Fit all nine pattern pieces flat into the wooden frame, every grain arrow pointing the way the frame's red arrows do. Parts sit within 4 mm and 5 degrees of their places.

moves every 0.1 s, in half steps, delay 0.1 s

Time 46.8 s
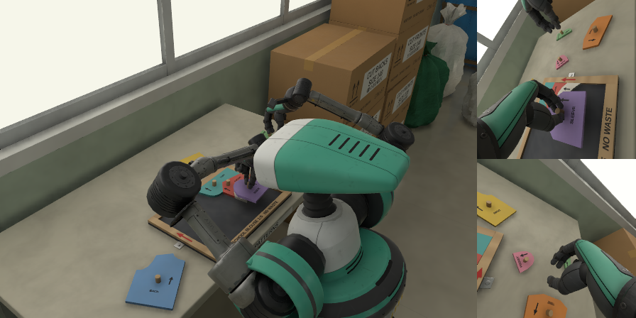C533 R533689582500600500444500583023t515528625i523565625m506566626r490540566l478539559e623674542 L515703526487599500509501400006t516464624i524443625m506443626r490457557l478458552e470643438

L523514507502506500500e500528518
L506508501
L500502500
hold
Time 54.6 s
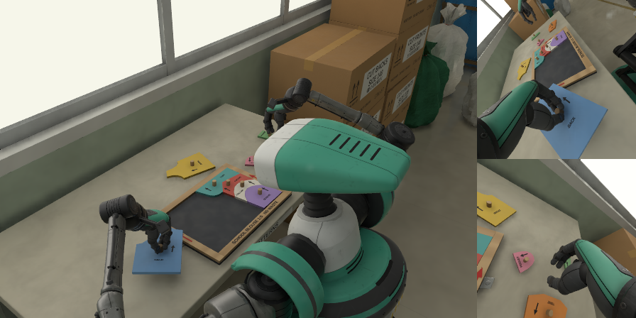C533 R533689582500600500444500583023t515528625i523565625m506566626r490540566l478539559e624674542 L452702459500600499463499407005t515464625i524445626m507442626r490459558l479459552e452673358

L536498605502458502500r500499499l500499499e470480572
L545498597502458502500
L555498590502458502500
L564500583502458502500r499498499
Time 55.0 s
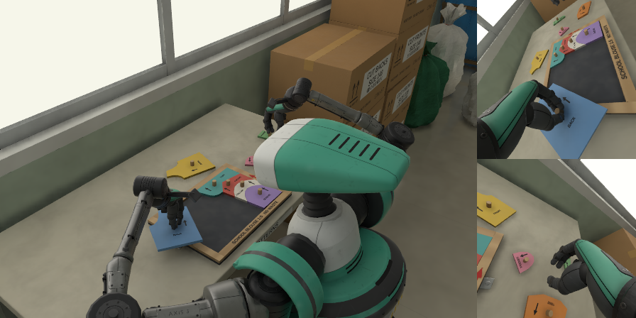C533 R533689582500600500444500583023t515528625i523565625m506566626r490540566l478539559e623674542 L461702480500600499493499400005t515464625i524445626m507441626r490459557l478458551e446669375

L571500576502458500500
L580500569502456500500e497466595
L588500562500458502500e508456608
L595500556500460502500
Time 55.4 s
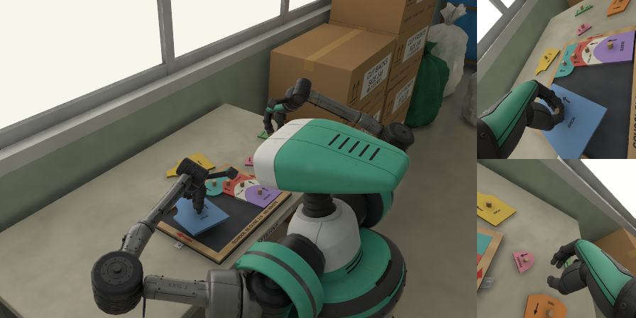C533 R533689582500600500444500583023t515528625i523565625m506566626r490540566l478539559e623674542 L475702494501600499521499402005t515464625i524445626m507441626r490457556l478458551e444664391

L594504546502462500500
L576518532502470500500
L552528518502480500500
L527524507502490500500
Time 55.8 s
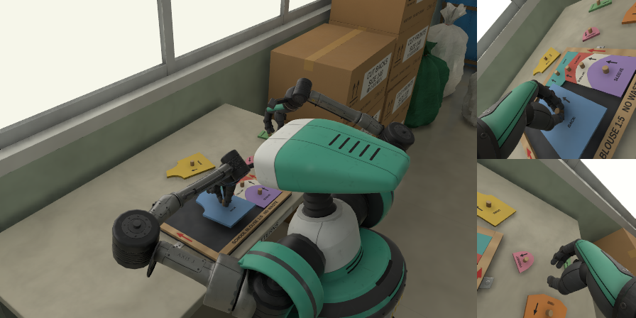C533 R533689582500600500444500583023t515528625i523565625m506566626r490540566l478539559e623674542 L494706504500600500546500411005t515464625i524445626m507441626r490457556l478458551e450658416

L508516501
hold
hold
hold
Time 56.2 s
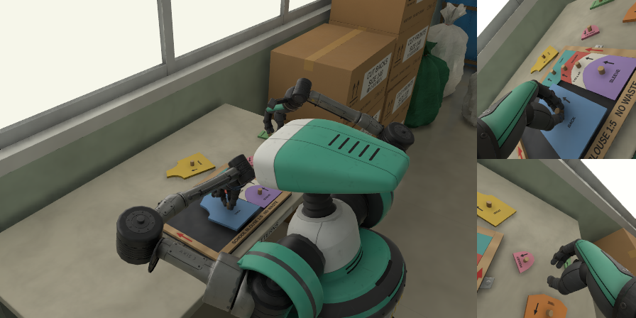C533 R533689582500600500444500583023t515528625i523565625m506566626r490540566l478539559e623674542 L495708504500600500547500412005t515464625i524445626m507441626r490457556l478458551e450659418

L502504500498500504500
L502510500497500508500
L502510500
L502510500500500502500
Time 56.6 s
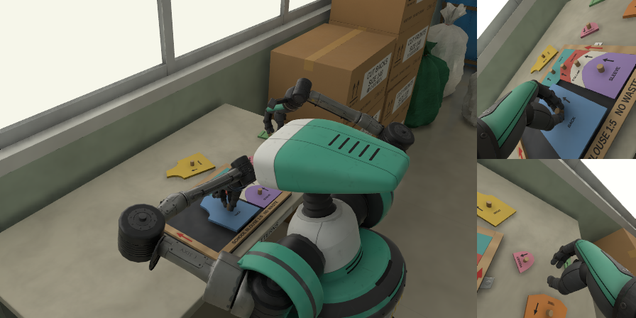C533 R533689582500600500444500583023t515528625i523565625m506566626r490540566l478539559e623674542 L495709504497600499547501412005t515464625i524445626m507441626r490457556l478458551e451658419

L500510498
L500510500
L507506505e505498509
L513504511e510492517
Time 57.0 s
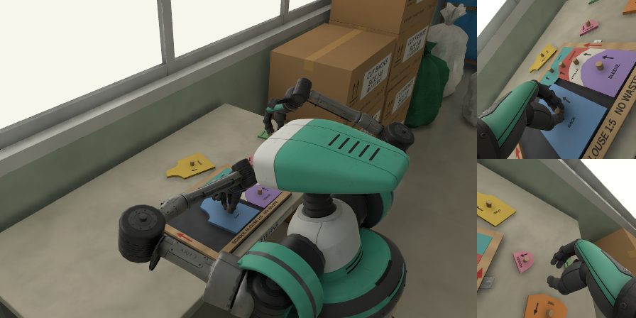C533 R533689582500600500444500583023t515528625i523565625m506566626r490540566l478539559e623674542 L495712504496600499547501412005t515464625i524445626m507441626r490457556l478458551e451659419

L516500516
L516500518
L514498515
L511500509
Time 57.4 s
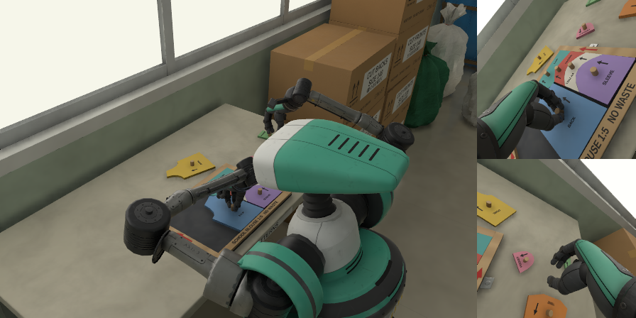C533 R533689582500600500444500583023t515528625i523565625m506566626r490540566l478539559e623674542 L499712508496600499547501412005t515464625i524445626m507441626r490457556l478458551e453658424

L506500503
L502502500t502490497i499504499m499506497
hold
hold
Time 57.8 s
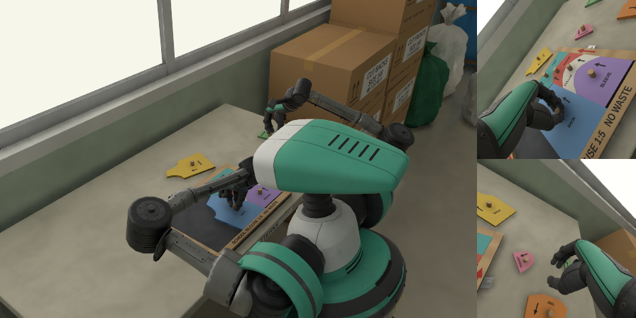C533 R533689582500600500444500583023t515528625i523565625m506566626r490540566l478539559e623674542 L500713509496600499547501412005t515463625i524445626m506442625r490457556l478458551e454658426

R510506499 L500502500t501493498i499503499m500504498
R524514497 Lt500498499i500501499m500501499
R552530494 L500500500t500501500i500499500m500499500
R580544493 L500498502t500501500i500498500m500499500
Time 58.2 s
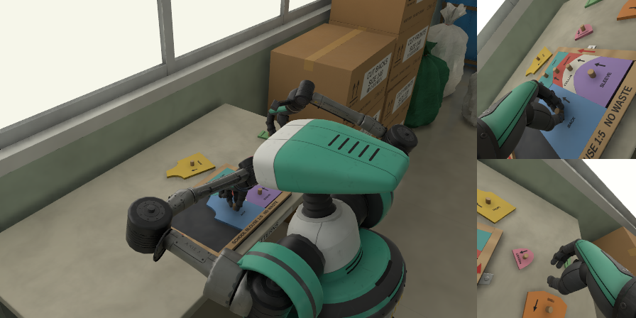C533 R536692582500600500444500583023t515528625i523565625m506566626r490540566l478539559e626675541 L500713509496600499547501412006t515464625i524444626m506441625r490457556l478458551e454659426

R594546491 L500492502t500502500i500498500m500498500
R590540492 L500482500t500502500i500497500m500497500
R564524495e540522445 L496464496t500505500i500493500m500494500r500501501l500501501
R534510496500500500500e521518469 L489452491500498500500t500506500i500492500m500494500r500500503l500500503
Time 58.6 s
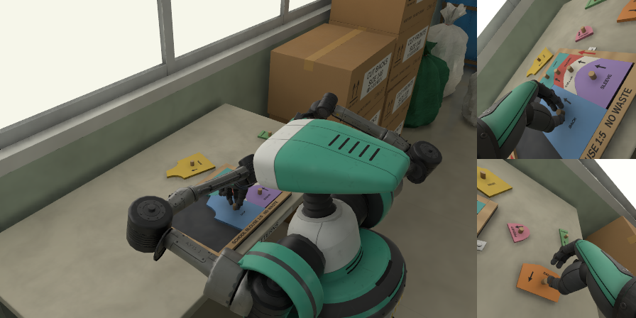C533 R557701581500600501444499583023t515528625i523565625m506566626r490540566l478539559e642682523 L499709509496600499547501412013t515468625i524440626m506437625r490457556l478458551e454657425

R512502499 L469458475500492500500m500497500r500500504l500501504
L451470457500486500500r500501503
L431478440500480500500r501503504l501502505
L418478431500476498500r500502504l501502503e472498411
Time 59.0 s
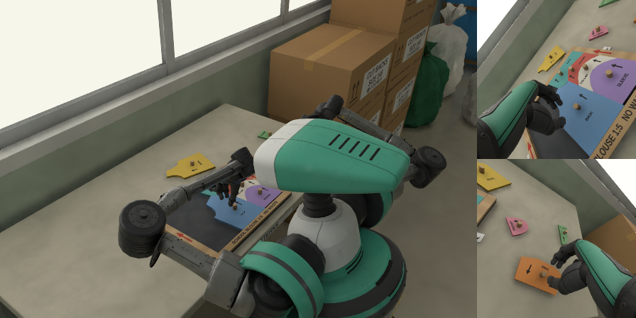C533 R558702581500600501444499583023t515528625i523565625m506566626r490540566l478539559e643683522 L492702502496600499553501415022t515472625i524434626m506434625r490458560l478459555e451655418

L413480425500476498500r500501505l501501503e479496404
L415480425500476500500r500500502e482500399
L415480425498476500500r500500502l500500501e489508405
L413478425498474498500l500500501e497508406
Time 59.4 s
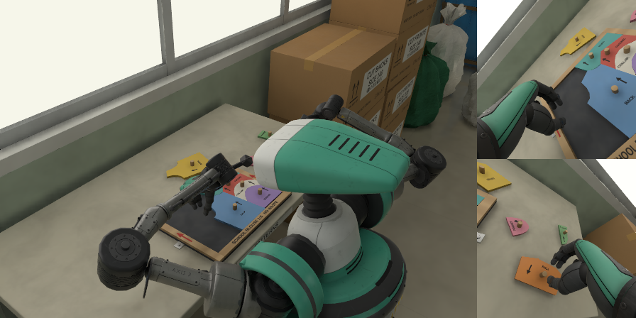C533 R558702581500600501444500583023t515528625i523565625m506566626r490540566l478539559e642683522 L471697484498600499570501428023t515472625i524434626m506434625r490460565l479461559e446656392

L413480425500474498500
L413480425500476500500
L413482425500476500500
L413480425500476500500
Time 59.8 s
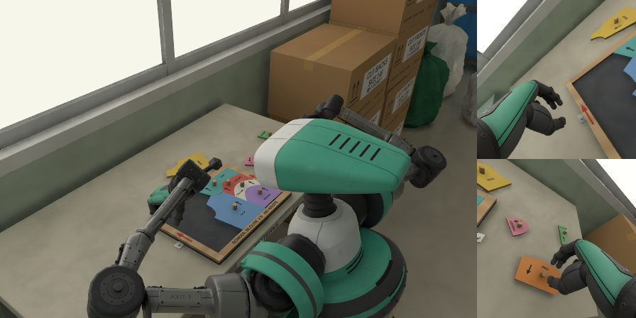C533 R558701581500600501444499583023t515528625i523565625m506566626r490540566l478539559e643683522 L454693469499600500580500441023t515472625i524434626m506434625r490460566l478461560e447658377

L413480425498474500500
L415482427500476500500e521512437
L422488433500478500500e524512447
L435494441500480500500e519512460
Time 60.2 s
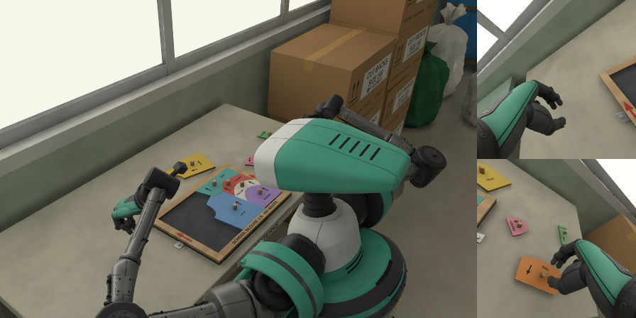C533 R558701581500600501444499583023t515528625i523565625m506566626r490540566l478539559e643683522 L436689453500600500590500456023t515472625i524434626m506434625r490460566l478461560e452662361

L455498463500486500500e511510477
L476498483e509504489
L491498493
hold
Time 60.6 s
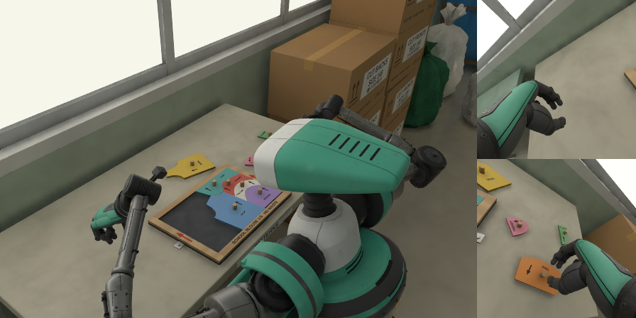C533 R558702581500600501444500583023t515528625i523565625m506566626r490540566l478539559e643683522 L428689446500600500593500464023t515472625i524434626m506434625r490460566l478461560e455664354

hold
L500500500500498500500
hold
hold
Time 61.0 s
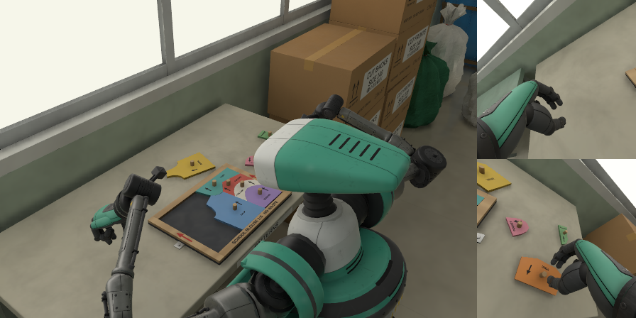C533 R558702581500600501444499583023t515528625i523565625m506566626r490540566l478539559e643683522 L428689445500600500594500465023t515472625i524434626m506434625r490460566l478461560e455664354

R500512498
R500526498
R502538500
R502542500t500504500i500497500m500497500e510510485
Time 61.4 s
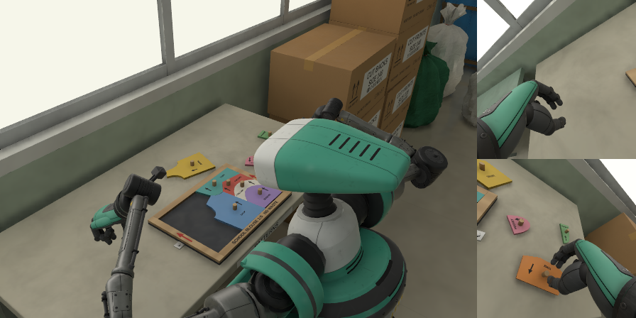C533 R558705581500600501444499583023t515528625i523565625m506566626r490540566l478539559e643683521 L428689445500600500594500465023t515472625i524434626m506434625r490460566l478461560e455664354

R500540498t500506500i500495500m500494500
R500530500i500495500
R500520500t500505500i500495500m500494500
R500510500t500505500i500495500m500494500
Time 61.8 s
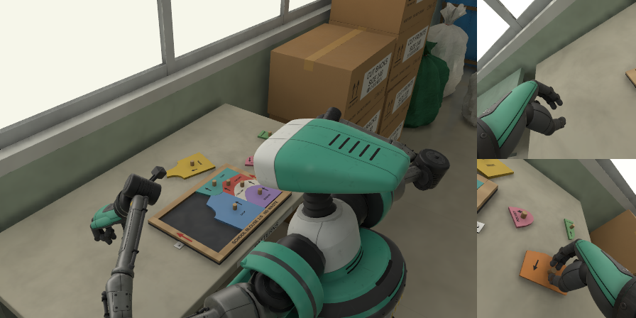C533 R558713581500600501444500583012t515533625i523560625m506560626r490540566l478539559e644684519 L428689445500600500594500465023t515472625i524434626m506434625r490460566l478461560e455664354

Rt500505500i500495500m500494500
Rt500501499i500498499m500499499
Rt500506498i500498499m500497498r500500499
Rt501510496i499497498m500496497r500500497l501501498
Rt501510497
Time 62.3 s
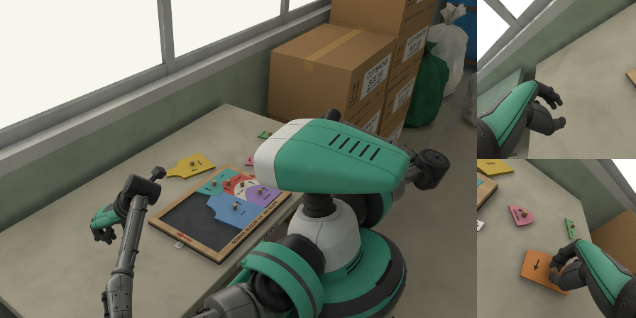C533 R558714581500600501444500583007t515535625i524557625m506557626r490540565l478539559e645683519 L428689445500600500594500465023t515472625i524434626m506434625r490460566l478461560e455664354

R500492498i499496499r500500497l501501497
R500478498t500508498r500500497
R500458500l500500498
R500444502r500500497l500500498
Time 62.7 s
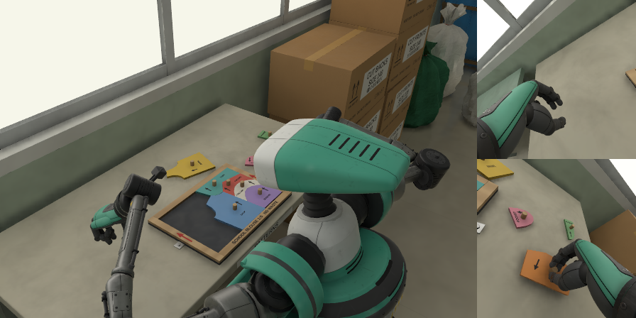C533 R558711580500600501444500583006t515536624i524558626m507557625r490541562l479540556e644683519 L428689445500600500594500465023t515472625i524434626m506434625r490460566l478461560e455664354

R500454500e493504513
R500470500r500500497l500501498
hold
hold
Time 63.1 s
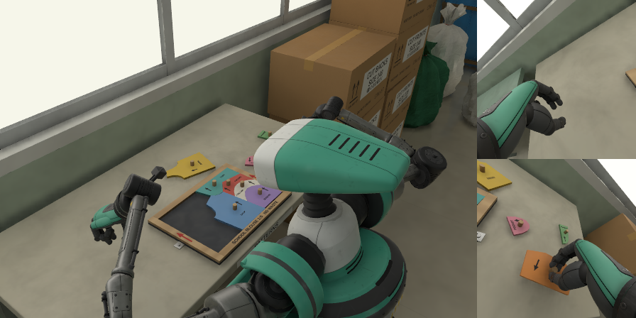C533 R558702580500600501444499583006t515536624i524557626m507557625r490540559l479540553e643683522 L428689445500600500594500465023t515472625i524434626m506434625r490460566l478461560e455664354

R502498500r499501499l500501498
hold
B501499500
Rr500502499 B506492500
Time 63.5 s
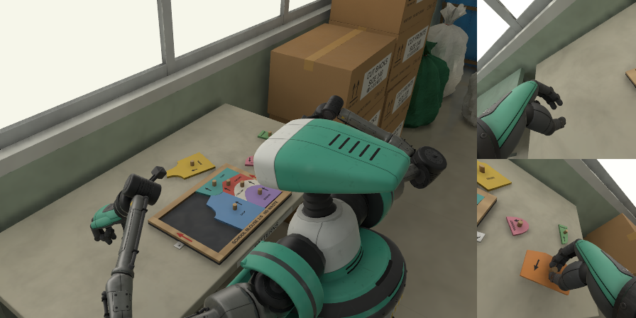C533 R558702581500600501444499583006t515536624i524557626m507557625r490541557l478541551e643683522 L428689445500600500594500465023t515472625i524434626m506434625r490460566l478461560e455664354

B514481501
R499506506500500500500 L501500508t500499500 B520472501
B520472500
B514481500
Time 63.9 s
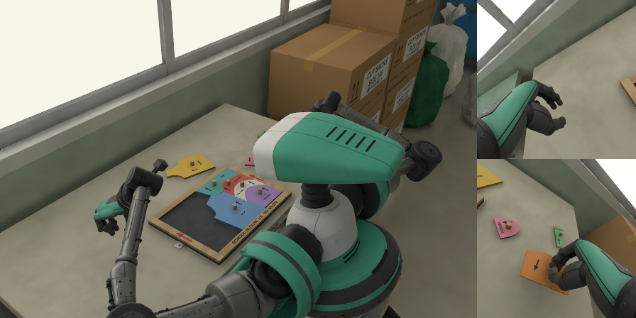C533 R558702591500600501444499583006t515536624i524557626m507557625r490543557l478541551e643683531 L428689456500600500594500465022t515472625i524434626m506434625r490460566l478461560e455664363

hold
hold
hold
hold
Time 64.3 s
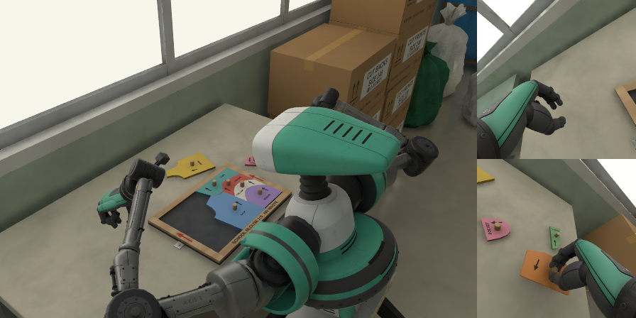C533 R558702594500600501444499583006t515536624i524557626m507557625r490543557l478541551e642683537 L427689459500600500594500465022t515471625i524434626m506434625r490460566l478461560e455664369

hold
hold
hold
hold
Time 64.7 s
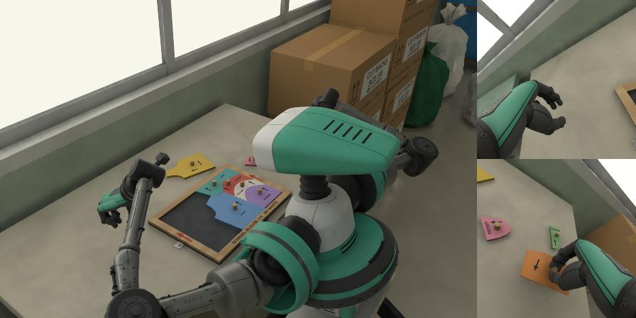C533 R558703595500600501444499583006t515536624i524557626m507557625r490543557l478541551e643683536 L428689460500600500594500465022t515471625i524434626m506434625r490460566l478461560e455664369

hold
hold
R492498497500506500500
R477494493500514500500
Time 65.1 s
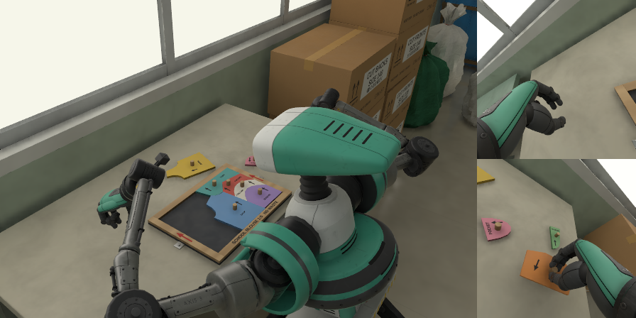C533 R557702595500600501446499584006t515536624i524557626m507557625r490543557l478541551e642683537 L428689460500600500594500465022t515471625i524434626m506434625r490460566l478461560e455664369

R447496480500530500500
R422498471500546498500
R403498463500558498500
R396498458500564498500
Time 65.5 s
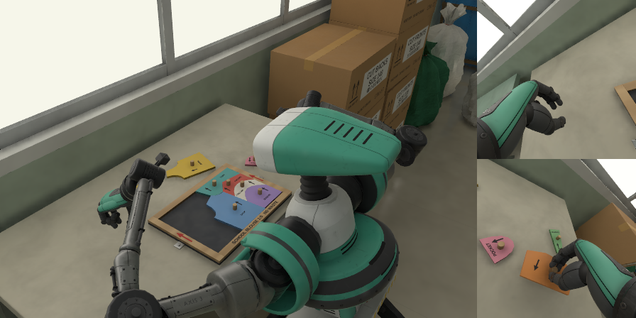C533 R542702589501600501474500597006t515536624i524557626m507557625r490543557l478541551e630676551 L428689460500600500594500465022t515471625i524434626m506434625r490460566l478461560e455664369

R398498451502568498500
R402498451502566500500e346462578
R414500454500558500500e362446546 Le498502500
R431498460500550500500
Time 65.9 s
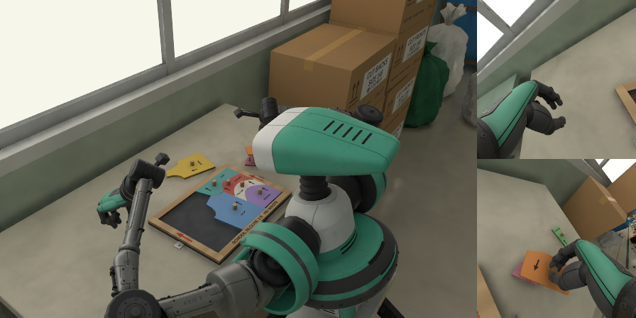C533 R523702579501600500516499599006t515536624i524557626m507557625r490543557l478541551e606670566 L427689460500600500594500465022t515471625i524434626m506434625r490460566l478461560e455664369

R439496463500548500500t502508497e397410500 Le498498500
R432500455500554500500e385400483
R422492449502564500500e370414469 Le500498500
R418496439502568500500e366436457
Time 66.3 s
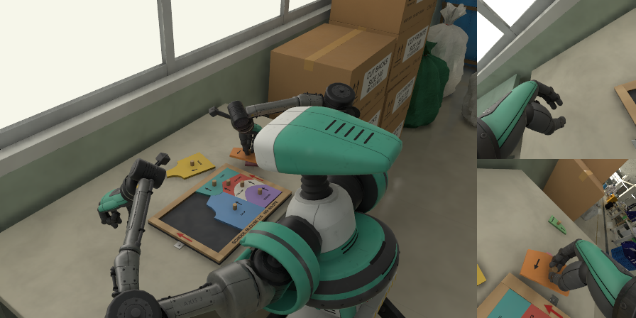C533 R508702569501600500553499585006t516536624i524558626m507557625r490543557l478541551e580652566 L428689460500600500594500465022t515471625i524434626m506434625r490460566l478461560e455665369

R420496435500568502500e373450446
R426498432500566502500e386466441
R429498430500566502500e396482439
R431498427500566502500t500508498i499495498m499496499e406490436
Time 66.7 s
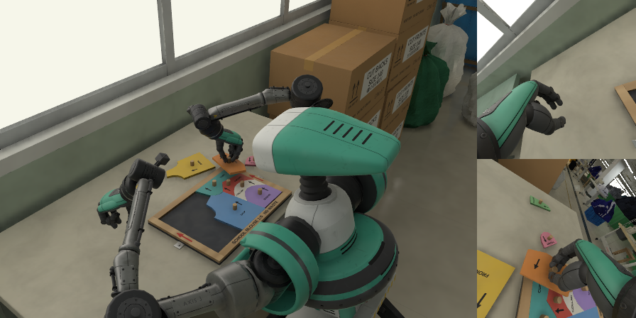C533 R491702554502600500588499548006t516536624i524558626m507557625r490543557l478541551e553641555 L428689460500600500594500465022t515471625i524434626m506434625r490460566l478461560e455664369

R433498425498566502500e418498437
R439500422498566502500e425508440
R442500420498566502500e438516449
R444500416498566502500e451526461
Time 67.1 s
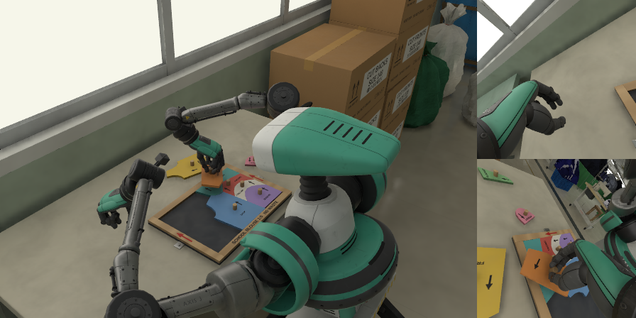C533 R477702537501600499600499499006t516536624i524557625m506557626r490543557l478541551e534640540 L427689460500600500594500465022t515471625i524434626m506434625r490460566l478461560e455664369

R448502413498566502500
R454504413498564502500
R460508418498562502500
R470522435498548502500
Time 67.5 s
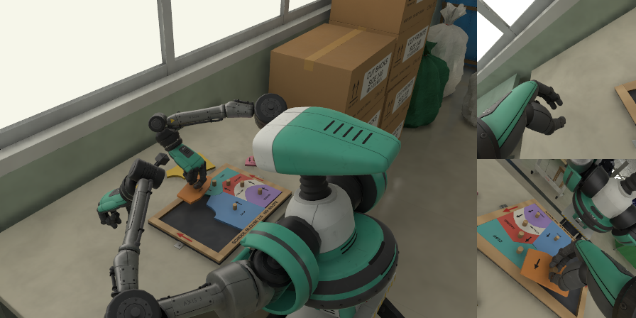C533 R466702518500600499588499452006t516536624i524557625m506557626r490543557l478541551e525646532 L427689460500600500594500465022t515471625i524434626m506434625r490460566l478461560e455664369

R483532458498530502500
R494530479498514502500
R499520494
R500510502
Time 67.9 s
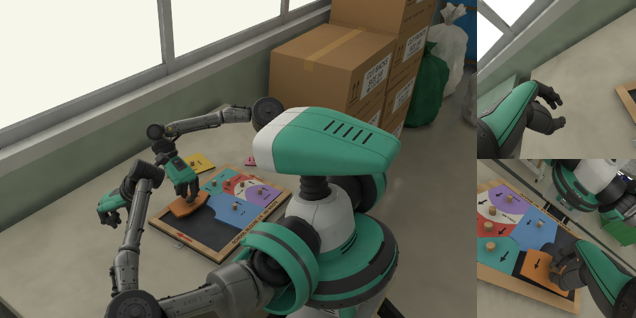C533 R463708510500600499576499436006t516536624i524557625m506557626r490543557l478541551e523648531 L427689460500600500594500465022t515471625i524434626m506434625r490460566l478461560e455664369

hold
hold
hold
R500502500498494498500
R498504498497490494500
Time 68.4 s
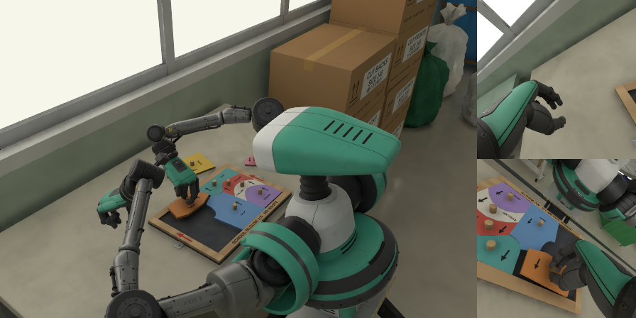C533 R463709511499600498577500436006t516536624i524557625m506557626r490543557l478541551e523649532 L427689460500600500594500465022t515471625i524434626m506434625r490460566l478461560e455664369

R498508498
R500510500500496498500t499508498
R502510500
R502510500
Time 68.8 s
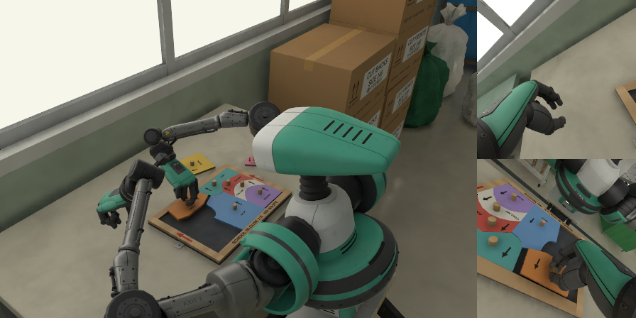C533 R463711510502600497580496440006t515536624i524557625m506557626r490543557l478541551e520652530 L427689460500600500594500465022t515471625i524434626m506434625r490460566l478461560e455664369

R505508506
R508504513
R508500515
R506500515
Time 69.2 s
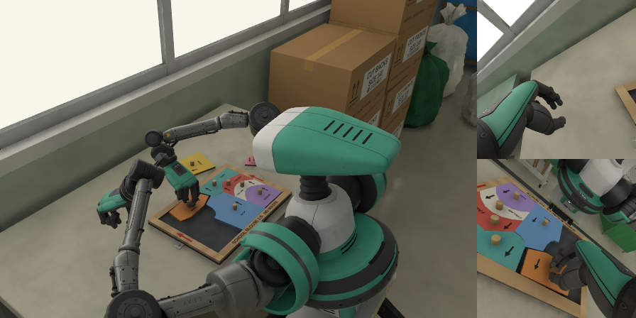C533 R464712512502600497580496440006t515536624i524557625m506557626r490543557l478541551e521652532 L427689460500600500594500465022t515471625i524434626m506434625r490460566l478461560e455664369

R503502510
R500504502e503510508
R500502500
hold
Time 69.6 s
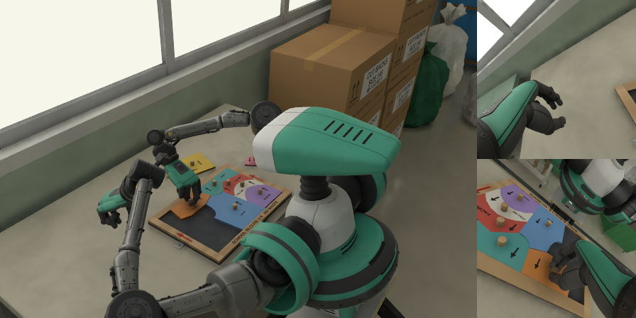C533 R464713514502600497580497440006t515536624i524557625m506557626r490543557l478541551e522653533 L428689460500600500594500465022t515471625i524434626m506434625r490460566l478461560e455664369

hold
hold
Rt500504499i500498499m500498499 L495500493500506500500
Rt500501500i500500501m500499500 L488500481500514500500
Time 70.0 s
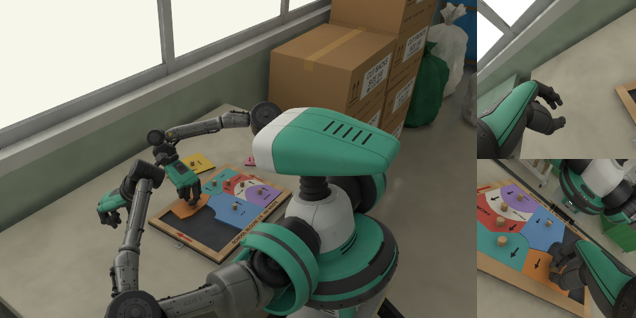C533 R464713514502600497580497440006t515536624i524557625m506557626r490543557l478541551e522653533 L427689460500600500593500464022t515471625i524434626m506434625r490460566l478461560e455665369

Rt500499500i500501500m500501500 L473498461500526500500
R500498500t500498500i500502500m500502500 L464498450500534500500
R500492500t500498500m500503500 L471498457500528500500
R502480500t500497500i500503500m500503500 L483498474500518502500
